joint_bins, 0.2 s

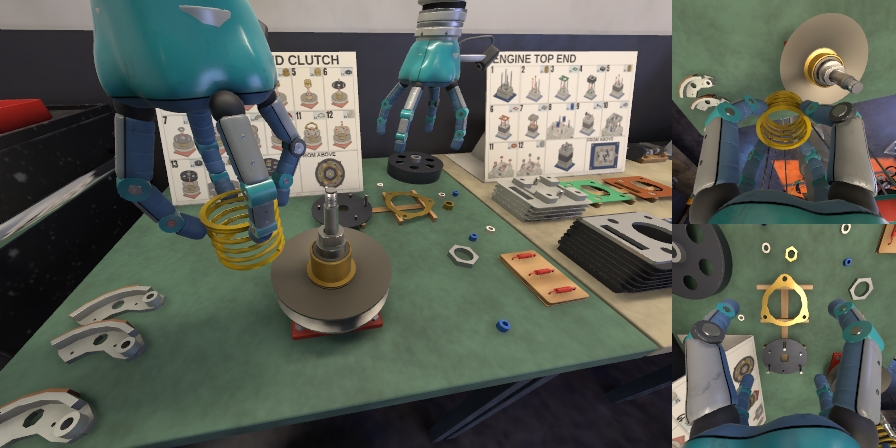R joints 97 48 -103 82 -72 68 93, 533 -215 154, 0 0 -100, -70 72 0, 118, tips 0 -66 123, 65 0 123, 0 65 123, -65 0 123. L joints 124 28 -113 116 -65 46 32, 321 37 172, -2 0 -100, 50 -87 -1, 51, tips 0 32 123, 32 0 123, 0 -33 123, -33 0 123. Torso joints 466. Base. Head -9 38. Camera 162 -14 271, 78 -13 -62, -16 -99 0

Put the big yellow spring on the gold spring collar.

128 128 128 128 128 128 128 238 128 128 128 128 128 128 128 128 128 128 128 128 131 121 145 104 145 149 113 74 128 128 128 128 128 128 128 128 128 128 128 128 128 128 128 128 128 128
